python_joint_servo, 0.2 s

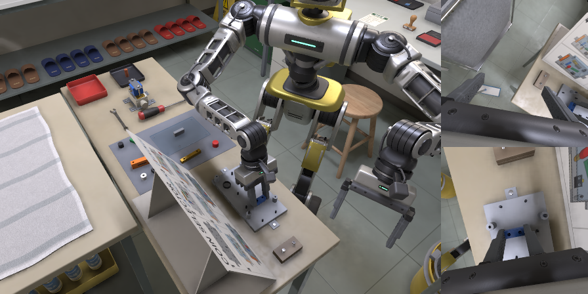R joints 66 10 -73 81 -116 81 2, 485 48 31, 12 25 -96, 89 -45 0, 35. L joints 69 55 -52 97 -114 87 28, 551 300 181, 47 -5 -88, -11 -99 0, 110. Torso joints 364. Base. Camera 1008 202 803, -61 -33 -73, -47 88 0
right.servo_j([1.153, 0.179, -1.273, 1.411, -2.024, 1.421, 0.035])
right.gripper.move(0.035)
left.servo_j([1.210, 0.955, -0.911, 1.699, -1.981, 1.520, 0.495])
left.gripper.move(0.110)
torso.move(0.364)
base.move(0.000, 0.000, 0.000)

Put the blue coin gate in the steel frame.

right.servo_j([1.149, 0.178, -1.277, 1.407, -2.028, 1.417, 0.034])
right.gripper.move(0.025)
